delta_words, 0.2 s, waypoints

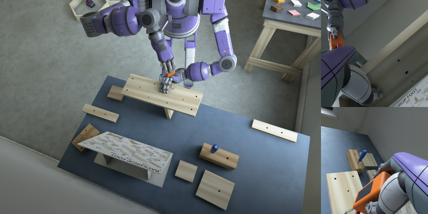R -23 794 569, 7 100 -3, 39 -6 -92, 35, tips 12 22 124, 22 71 125, 5 73 126, -13 73 122. L -65 1021 555, -37 3 -93, 21 98 -6, 12, tips 15 -32 125, 22 -60 125, 3 -58 125, -11 -56 122. Base. Camera 1194, -7 91 41, 100 8 0

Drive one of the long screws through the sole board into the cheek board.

R right 1 up 1 away 1 tipaway 0 close 15t509550474i498467487m500480493r500499500 L up 2 tipaway 0 close 12t502447465i497530484m502513493r501509496
